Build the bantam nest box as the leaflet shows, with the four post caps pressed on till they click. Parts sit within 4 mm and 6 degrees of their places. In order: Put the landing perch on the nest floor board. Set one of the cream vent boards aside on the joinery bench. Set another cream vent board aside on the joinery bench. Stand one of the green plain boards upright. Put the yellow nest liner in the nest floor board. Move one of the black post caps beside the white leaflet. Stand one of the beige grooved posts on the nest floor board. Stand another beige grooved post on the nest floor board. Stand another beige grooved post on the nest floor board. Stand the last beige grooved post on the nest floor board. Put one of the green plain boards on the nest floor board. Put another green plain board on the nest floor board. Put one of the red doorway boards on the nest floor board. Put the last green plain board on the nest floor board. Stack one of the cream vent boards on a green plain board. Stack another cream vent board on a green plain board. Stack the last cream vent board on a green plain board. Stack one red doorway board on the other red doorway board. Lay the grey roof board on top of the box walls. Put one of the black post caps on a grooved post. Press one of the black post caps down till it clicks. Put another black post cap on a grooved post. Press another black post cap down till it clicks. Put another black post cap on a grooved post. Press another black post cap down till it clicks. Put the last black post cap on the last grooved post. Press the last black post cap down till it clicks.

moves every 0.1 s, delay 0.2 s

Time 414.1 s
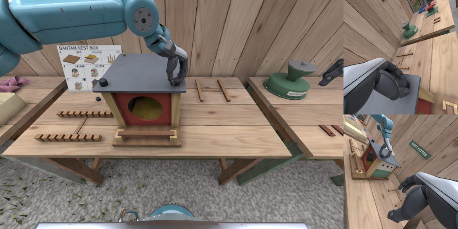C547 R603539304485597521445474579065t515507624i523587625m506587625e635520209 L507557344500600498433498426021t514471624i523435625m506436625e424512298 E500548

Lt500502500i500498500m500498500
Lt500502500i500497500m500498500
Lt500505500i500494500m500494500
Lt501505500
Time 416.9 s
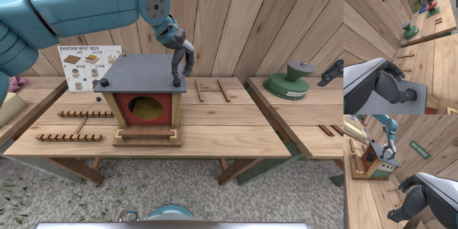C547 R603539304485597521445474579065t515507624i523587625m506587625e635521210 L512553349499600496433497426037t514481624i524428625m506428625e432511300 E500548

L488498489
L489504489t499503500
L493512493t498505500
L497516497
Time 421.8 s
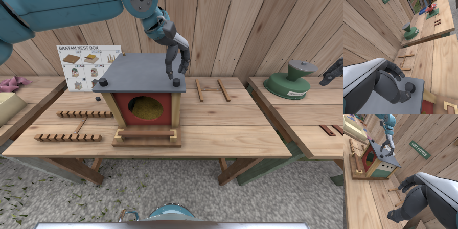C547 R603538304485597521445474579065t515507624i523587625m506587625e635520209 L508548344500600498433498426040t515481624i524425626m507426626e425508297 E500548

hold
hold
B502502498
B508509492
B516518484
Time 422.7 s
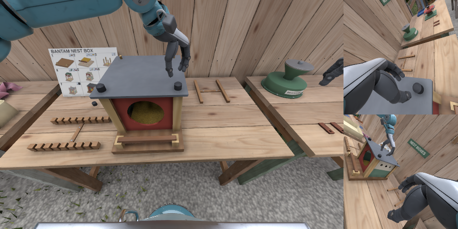C547 R603539304485597521445474579065t515507624i523587625m506587625e637520209 L508547344500600498433498426041t515481624i524425626m507425626e427507294 E500548

B543546458
B543546458
B541544460
B537540463
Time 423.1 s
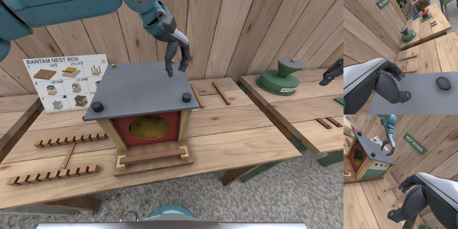C547 R603538304485597521445474579065t515507624i523587625m506587625e638520209 L507547344500600498433498426041t515481624i524425626m507425626e427507293 E500548

B531535468
B524527475
B517519483
B508509491
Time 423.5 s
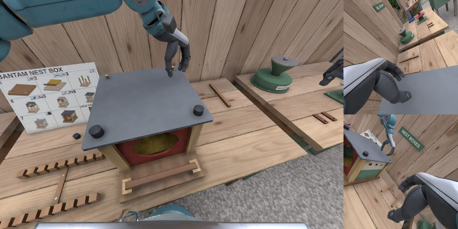C547 R603538304485597521445474579065t515507624i523587625m506587625e637520209 L507547344500600497433498426041t515481624i524425626m507425626e427507294 E500548

hold
hold
hold
hold
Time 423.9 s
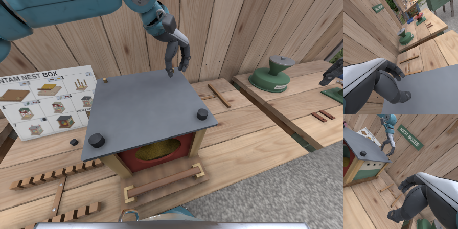C547 R603539304485597521445474579065t515507624i523587625m506587625e635520209 L507547344500600498433498426041t515481624i524425626m507425626e425507297 E500548

hold
hold
L499500499
L490500498500498500500
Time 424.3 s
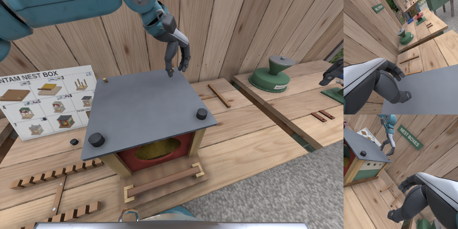C547 R603539304485597521445474579065t515507624i523587625m506587625e635520209 L507547344500600498433498426041t515481624i524425626m507425626e426507296 E500548

L478500496500495500500
L464500493500492500500
L454500491500490500500
L448500491500489500500e458498478
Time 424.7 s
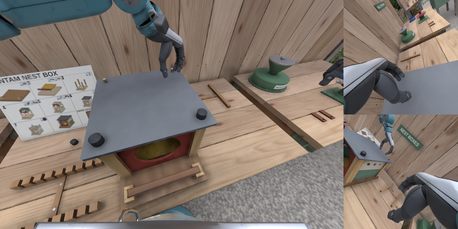C547 R603539304485597521445474579065t515507624i523587625m506587625e635520209 L501547342500600498436498423041t515481624i524425626m507425626e421507295 E500548

L447500491500489500500
L447500490500489501500
L447500490500490501500
L448500490500490501500
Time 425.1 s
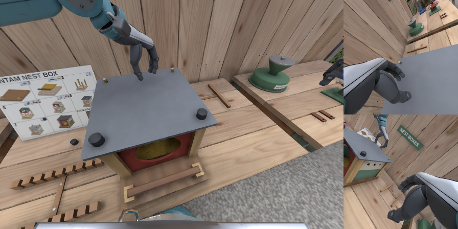C547 R603538304485597521445474579065t515507624i523587625m506587625e635520209 L480547339501600499449499414041t515481624i524425626m507425626e404507287 E500548

L447500490500491501500e467509470
L447500491500491500500e469510468
L447500491500491500500e472512468
L448500490500492501500e475513468
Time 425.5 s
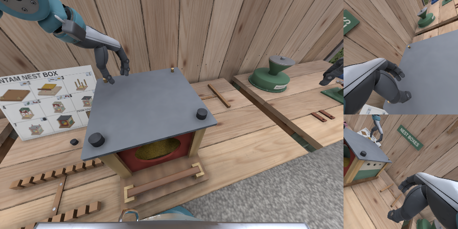C547 R603538304485597521445474579065t515507624i523587625m506587625e635520209 L458547334500600499462499408041t515481624i524425626m507425626e389511275 E500548

L448502490500492501500
L448506491500492500500
L448511491499492500500
L451518491499492501500
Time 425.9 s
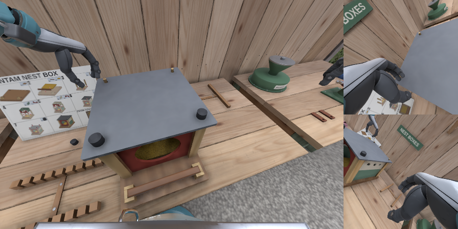C547 R603539304485597521445474579065t515507624i523587625m506587625e635520209 L436547330501600500474500404041t515481624i524425626m507425626e378517261 E500548

L454524491500492501500
L457530492500492501500
L461535493500492500500
L466540494500493500500
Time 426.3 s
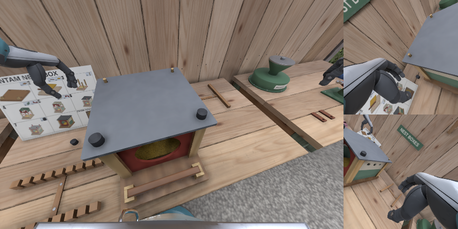C547 R603538304485597521445474579065t515507624i523587625m506587625e635520209 L415556326500600499485500401041t515481624i524425626m507425626e371527248 E500548

L470544495500494501500
L474546496500494501500
L476548496501494500500
L477548496501495500500
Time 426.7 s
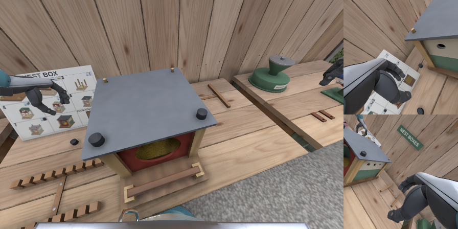C547 R603538304485597521445474579065t515507624i523587625m506587625e635520209 L401573324500600499495499400041t515481624i524425626m507425626e368535236 E500548

L477548496500495500500
L477548496500495500500
L478547496500495500500e501506494
L480545496501495500500e501505498
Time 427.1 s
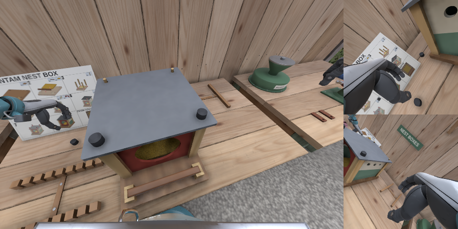C547 R603538304485597521445474579065t515507624i523587625m506587625e635520209 L392593322500600499502499400041t515481624i524425626m507425626e368539230 E500548

L483542497501496500500e501503502
L489535498500497501500
L494526499
L498514500
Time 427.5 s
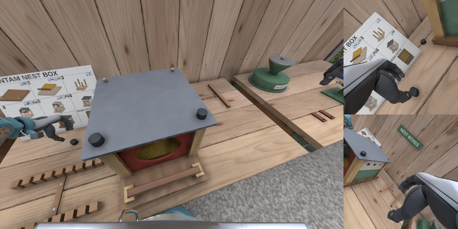C547 R603538304485597521445474579065t515507624i523587625m506587625e635521209 L384612320500600500509500400041t515481624i524425626m507425626e368541229 E500548

hold
hold
hold
L500506500
L500513500
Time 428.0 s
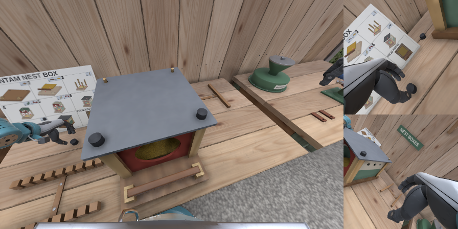C547 R603538304485597521445474579065t515507624i523587625m506587625e635520209 L383617320500600500510500400041t515481624i524425626m507425626e368541231 E500548

L501517500
L501517500
L501516500
L500514500
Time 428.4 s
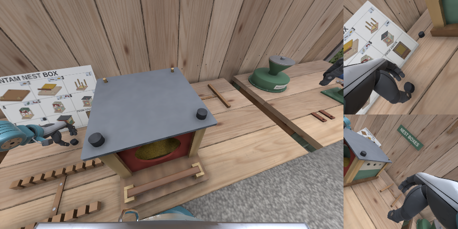C547 R603538304485597521445474579065t515507624i523587625m506587625e635520209 L383621320500600500510500400041t515481624i524425626m507425626e368541233 E500548

L500508500
hold
hold
Lt500497500i500504500m500503500
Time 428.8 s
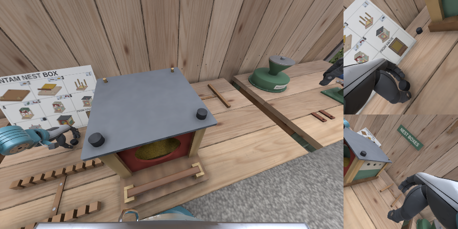C547 R603538304485597521445474579065t515507624i523587625m506587625e635520209 L383627320499600500510500400041t515481624i524425626m507425626e368541236 E500548

Lt500495500i500506500m500506500
Lt500495500i500506500
Lt500496500i500506500m500506500
L500500500500500499500t500496500i500506500m500506500
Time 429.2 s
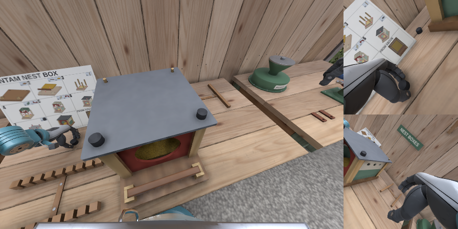C547 R603538304485597521445474579065t515507624i523587625m506587625e635520209 L383627320500600500510500400033t515478624i524430626m507429626e368541236 E500548

Li500506500m500506500
Lt500496500i500506500m500506500
Lt500501500i500506500m500501500
Lt500498499i499502499m500502499
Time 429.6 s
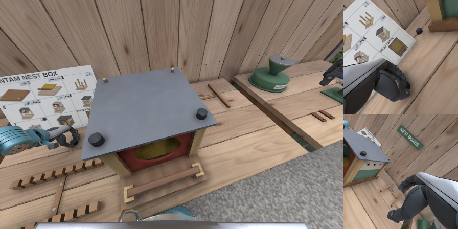C547 R603538304485597521445474579065t515507624i523587625m506587625e635520209 L383626320500600500510500400024t515475624i524437626m507436626e368541236 E500548

Lt501493499i499502499m499503499
Lt501490498i499502499m499504498
Lt501492499m500503499
Lm500504499
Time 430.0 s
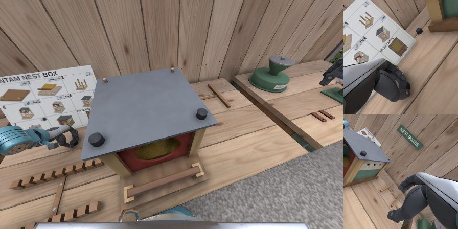C547 R603538304485597521445474579065t515507624i523587625m506587625e635520209 L383627320500600500510500400022t515475624i524438626m506437626e368541236 E500548

Li499504499
L500499500m500504498
L500495500t500493498
L500490500
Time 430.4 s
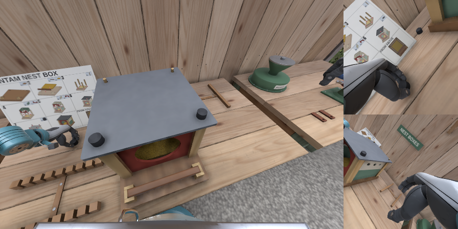C547 R603538304485597521445474579065t515507624i523587625m506587625e635520209 L383626320500600500510500400021t515474624i524438626m506437626e368541236 E500548

L500485500
L500481500
L499482500
L500485501
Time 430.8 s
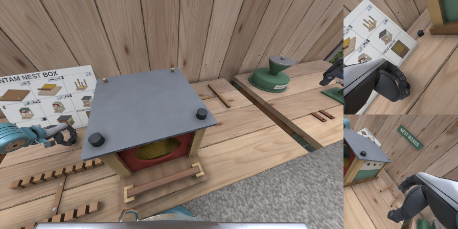C547 R603538304485597521445474579065t515507624i523587625m506587625e635520209 L383622320500600500510500400021t515474624i524439626m507437625e368541234 E500548

L500491500
hold
L500500500
hold
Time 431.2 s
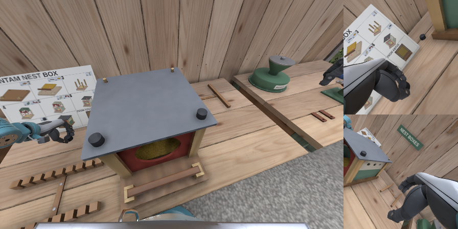C547 R603538304485597521445474579065t515507624i523587625m506587625e635520209 L383616320500600500510500400021t515474624i524439626m507437625e368540231 E500548

hold
L502490501
L504478502
L507465503
L509456504
L510451504
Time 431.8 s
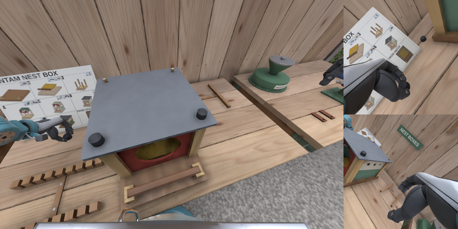C547 R603538304485597521445474579065t515507624i523587625m506587625e635520209 L384612321501600500510500400021t515474624i524439626m507437625e368540230 E500548

L510449505
L510449505t499491498
L511449505t499490498
L511449505
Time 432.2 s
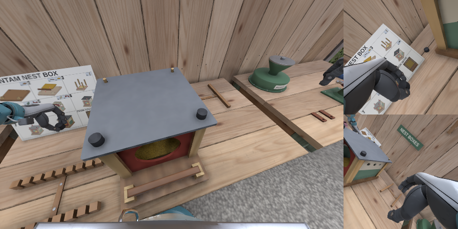C547 R603538304485597521445474579065t515507624i523587625m506587625e635520209 L388593323500600500510500400021t515474624i524439626m507437625e368539229 E500548

L511449505t501491498
L513450506m500505498
L516451508
L520453511
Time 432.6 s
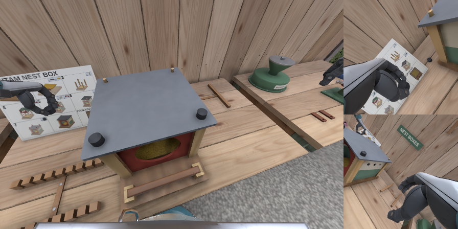C547 R603538304485597521445474579065t515507624i523587625m506587625e635520209 L392571325500600500509500400021t514474624i524438626m507436625e368536234 E500548

L525457513500500499500
L533466516e511477534
L540476519e513477535
L544487522e516480537
